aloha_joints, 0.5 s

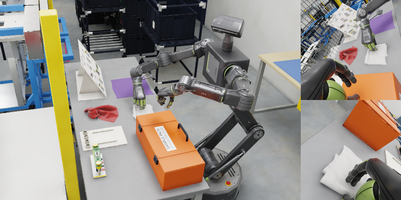R joints 63 24 -63 70 91 -72 -55, 539 -55 20, 1 0 -100, 1 100 0, 24, tips 15 28 124, 23 67 125, 6 67 125, -10 40 66, -21 39 59. L joints 117 68 -106 100 119 -59 -27, 482 263 239, 5 -7 -100, -58 81 -9, 21, tips 15 -29 125, 23 -65 126, 6 -65 125, -10 -40 66, -22 -39 59. Torso joints 418. Base. Camera 965 1687 1257, -22 -80 -55, -97 25 3
[2.047, 1.184, -1.852, 1.753, 2.079, -1.026, -0.466, 0.22, 0.015, -0.029, 0.125, 0.023, -0.065, 0.126, 0.006, -0.065, 0.125, -0.010, -0.040, 0.066, -0.022, -0.039, 0.059, 1.105, 0.412, -1.098, 1.215, 1.585, -1.250, -0.952, 0.25, 0.015, 0.028, 0.124, 0.023, 0.067, 0.125, 0.006, 0.067, 0.125, -0.010, 0.040, 0.066, -0.021, 0.039, 0.059, 0.418, 0.000, 0.000, 0.000]

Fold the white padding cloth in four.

[2.047, 1.184, -1.852, 1.754, 2.079, -1.026, -0.466, 0.22, 0.015, -0.028, 0.125, 0.023, -0.065, 0.126, 0.006, -0.065, 0.125, -0.010, -0.040, 0.066, -0.021, -0.039, 0.060, 1.105, 0.412, -1.098, 1.215, 1.585, -1.250, -0.952, 0.03, 0.017, 0.045, 0.120, 0.022, 0.059, 0.124, 0.006, 0.058, 0.122, -0.010, 0.040, 0.062, -0.021, 0.039, 0.056, 0.418, 0.000, 0.000, 0.000]
